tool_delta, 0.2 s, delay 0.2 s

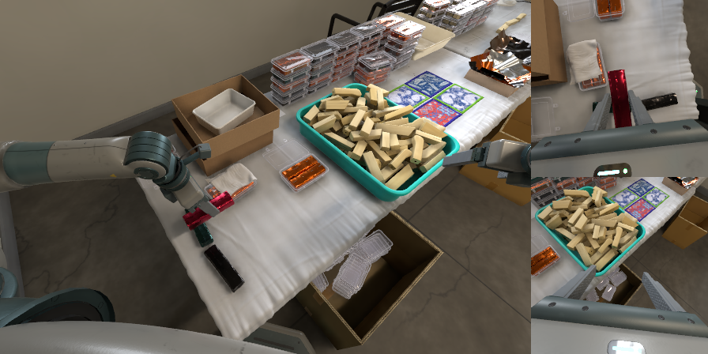R 489 451 369, 16 81 56, 96 0 -28, 108. L -153 588 347, 22 96 16, 60 0 -80, 41. Base. Head 13 53. Camera 733, 0 80 60, 100 0 0

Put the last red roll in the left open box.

R500500500500500500500 L475377491500500501497 B500500500
